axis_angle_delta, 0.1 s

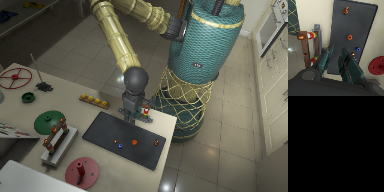R 715 -240 118, 0 0 -100, 97 -24 0, 26. Base. Camera 1188 -121 818, -65 -11 -75, -29 95 11

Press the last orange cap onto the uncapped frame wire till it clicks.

position: 4.0 -2.0 -2.2; rotation: -0.04 -0.04 -1.00 9.0
base: 0.0 0.0 0.0
